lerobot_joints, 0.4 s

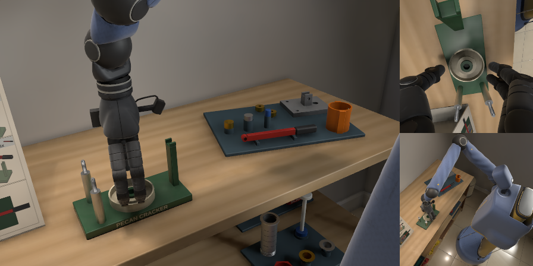R joints 127 -13 -113 102 -51 29 41, 547 315 67, 0 0 -100, -97 23 0, 96, tips 0 -60 177, 15 58 178, -15 59 178. Torso joints 570. Camera -75 464 481, 79 -40 -46, -47 -88 -4
{"j1.pos": 127.1, "j2.pos": -12.9, "j3.pos": -112.9, "j4.pos": 101.9, "j5.pos": -51.5, "j6.pos": 28.7, "j7.pos": 40.8, "grip.pos": 63, "thumb_x.pos": 0.0, "thumb_y.pos": -59.6, "thumb_z.pos": 177.0, "index_x.pos": 15.2, "index_y.pos": 58.4, "index_z.pos": 178.3, "middle_x.pos": -15.2, "middle_y.pos": 58.7, "middle_z.pos": 178.2, "t1.pos": 569.8}

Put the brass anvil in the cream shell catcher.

{"j1.pos": 131.8, "j2.pos": -8.1, "j3.pos": -111.4, "j4.pos": 103.0, "j5.pos": -53.0, "j6.pos": 33.8, "j7.pos": 38.0, "grip.pos": 41, "thumb_x.pos": 0.0, "thumb_y.pos": -41.6, "thumb_z.pos": 177.0, "index_x.pos": 15.2, "index_y.pos": 37.7, "index_z.pos": 178.3, "middle_x.pos": -15.2, "middle_y.pos": 38.1, "middle_z.pos": 178.1, "t1.pos": 571.1}
